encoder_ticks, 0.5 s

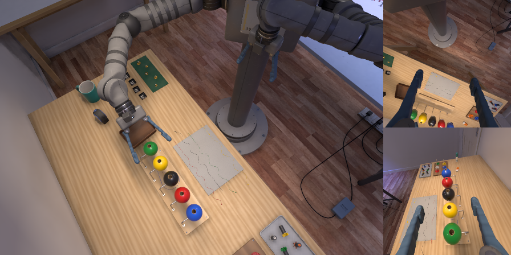R joints 79 55 -74 77 -82 62 -60, 706 -275 252, 46 64 -61, 81 -58 0, 124. L joints 115 21 -81 115 -100 118 -143, 340 12 369, 0 0 -100, 36 93 0, 124. Camera 958 -18 1086, -41 -16 -90, -29 95 -4
2944,2675,1209,2927,1120,2758,1363,124,3356,2285,1131,3359,905,3387,422,124

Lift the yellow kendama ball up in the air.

2908,2661,1208,2913,1121,2720,1355,85,3356,2285,1131,3359,905,3387,422,124
